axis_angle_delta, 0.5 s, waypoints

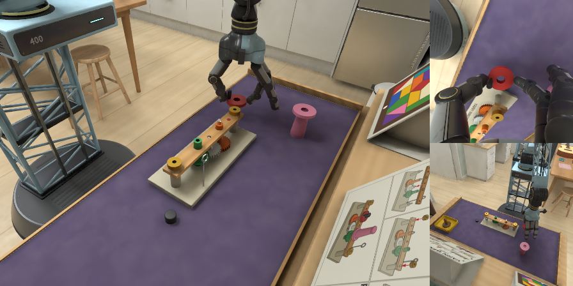R 674 151 878, 1 0 -100, 91 41 1, 51, tips 0 -39 175, 30 98 175, 0 35 178, -30 101 173. Camera 934 -464 1277, -35 67 -65, 87 49 4

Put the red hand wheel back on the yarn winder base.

position: 1.5 -8.3 6.5; rotation: 0.02 0.01 -1.00 15.6; gripper: 3.6; thumb: 0.0 0.5 -0.1; index: 0.0 -0.4 0.1; middle: 0.0 -0.8 -0.2; ring: 0.0 -0.6 0.2
